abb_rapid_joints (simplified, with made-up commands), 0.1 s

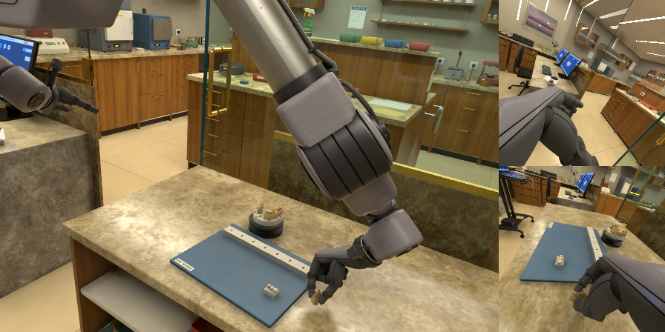R joints -15 42 67 90 -63 -73, 218 -475 33, -29 18 -94, 74 67 -10, 0, tips 13 36 124, 21 58 125, 5 44 65, -12 41 57, -27 39 53. L joints -28 10 132 156 41 -75, 422 217 310, 80 -37 -47, -43 -90 -3, 96, tips 15 12 123, 26 -105 124, 5 -106 125, -16 -106 122, -40 -102 103. Torso joints 727. Base. Camera -429 -424 580, 90 18 -39, 23 -97 9
T_ROB_R: MoveAbsJ [-14.6,41.9,67.0,89.8,-63.1,-73.0], v10, fine, tool0;
T_ROB_R: g_MoveTo 0.0;
T_ROB_R: Set_thumb [13.3,36.0,124.0];
T_ROB_R: Set_index [21.4,57.8,125.4];
T_ROB_R: Set_middle [5.0,43.8,65.1];
T_ROB_R: Set_ring [-11.6,41.4,57.4];
T_ROB_R: Set_little [-27.4,38.6,53.1];
T_ROB_L: MoveAbsJ [-27.9,9.9,132.1,156.3,41.2,-75.2], v10, fine, tool0;
T_ROB_L: g_MoveTo 96.0;
T_ROB_L: Set_thumb [15.0,12.0,123.1];
T_ROB_L: Set_index [25.9,-105.4,124.4];
T_ROB_L: Set_middle [5.0,-106.2,125.3];
T_ROB_L: Set_ring [-16.1,-106.4,121.7];
T_ROB_L: Set_little [-39.7,-102.0,103.2];
Set_torso [726.6];
Set_base [0.0,0.0,0.0];

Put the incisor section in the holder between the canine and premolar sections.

T_ROB_R: MoveAbsJ [-17.7,43.1,73.4,88.6,-59.8,-64.7], v300, fine, tool0;
T_ROB_R: Set_thumb [18.2,51.0,119.0];
T_ROB_R: Set_index [20.5,43.1,119.5];
T_ROB_R: Set_middle [5.0,44.8,63.1];
T_ROB_R: Set_ring [-11.6,42.4,55.4];
T_ROB_R: Set_little [-27.4,39.6,51.2];
T_ROB_L: MoveAbsJ [-27.9,10.0,132.1,156.3,41.2,-75.1], v10, fine, tool0;
Set_base [0.1,0.1,0.0];
